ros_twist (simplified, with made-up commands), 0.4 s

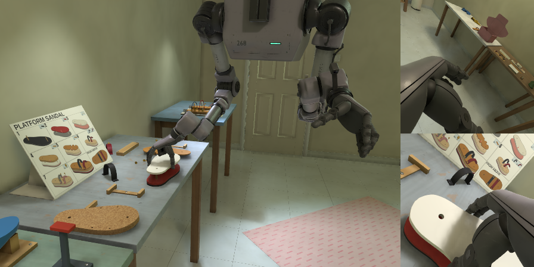R 156 -363 59, -1 -4 -100, 26 -97 4, 89, tips 16 -3 124, 25 99 125, 5 103 125, -12 43 55, -28 40 51. L 407 310 352, 84 -29 -45, -22 -95 20, 96, tips 15 12 123, 26 -105 124, 5 -106 125, -16 -106 122, -40 -102 103. Base. Camera 1167 337 526, -86 -44 -26, -46 89 3

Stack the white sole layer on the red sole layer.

right_twist: {linear: {x: 0.000, y: -0.001, z: -0.006}, angular: {x: 0.00, y: 0.00, z: 0.02}}
right_gripper: {position: 0.074}
right_thumb: {thumb_x: -0.002, thumb_y: -0.001, thumb_z: 0.000}
right_index: {index_x: 0.000, index_y: 0.000, index_z: 0.000}
right_middle: {middle_x: 0.000, middle_y: 0.000, middle_z: 0.000}
right_ring: {ring_x: 0.000, ring_y: 0.000, ring_z: 0.000}
right_little: {little_x: 0.000, little_y: 0.000, little_z: 0.000}
left_twist: {linear: {x: 0.000, y: 0.000, z: 0.000}, angular: {x: 0.00, y: 0.00, z: 0.00}}
left_gripper: {position: 0.096}
left_thumb: {thumb_x: 0.000, thumb_y: 0.000, thumb_z: 0.000}
left_index: {index_x: 0.000, index_y: 0.000, index_z: 0.000}
left_middle: {middle_x: 0.000, middle_y: 0.000, middle_z: 0.000}
left_ring: {ring_x: 0.000, ring_y: 0.000, ring_z: 0.000}
left_little: {little_x: 0.000, little_y: 0.000, little_z: 0.000}
cmd_vel: {linear: {x: 0.000, y: 0.000}, angular: {z: 0.000}}
